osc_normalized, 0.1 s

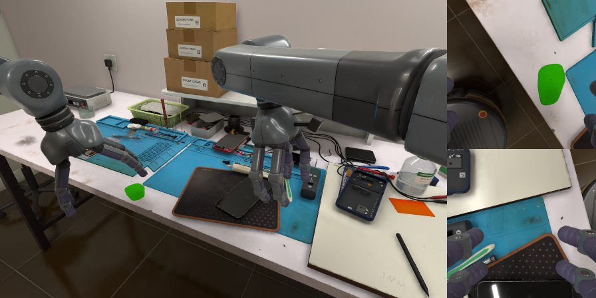R 608 170 90, 5 -29 -96, -99 -15 0, 84, tips 22 -52 176, 22 51 176, -22 51 176, -22 -51 176. L 328 488 50, 26 -5 -96, 95 -19 26, 151, tips 22 88 176, 22 -88 176, -22 -88 176, -22 88 176. Camera 219 -45 422, 59 63 -50, 73 -68 1

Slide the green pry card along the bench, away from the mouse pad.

[0.000, -0.001, -0.005, 0.000, 0.000, 0.000, -0.12, 0.000, 0.000, 0.000, 0.000, 0.000, 0.000, 0.000, 0.000, 0.000, 0.000, 0.000, 0.000, -0.005, 0.002, -0.015, 0.000, 0.000, 0.000, -1.00, 0.000, 0.000, 0.000, 0.000, 0.000, 0.000, 0.000, 0.000, 0.000, 0.000, 0.000, 0.000]
